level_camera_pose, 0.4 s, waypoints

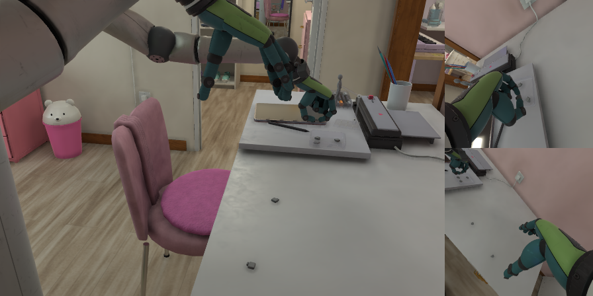R 31 163 556, 0 100 0, 99 0 16, 96, tips 15 -12 123, 21 106 124, 4 106 125, -13 107 122, -28 104 102. L 263 381 993, -1 100 0, -99 -1 -15, 3, tips 18 -33 106, 19 -58 108, 6 -45 64, -10 -42 58, -22 -41 52. Camera 1231, 0 42 91, 100 -1 0
R508541389500600500599500516096t500500500i500500500m500500500r500500500l500500500 L566595498499600500401499485003t500500500i500500500m500500500r500500500l500500500

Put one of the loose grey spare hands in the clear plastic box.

L571596503500600501402500481000t500498499i500505498r499499499l501501501
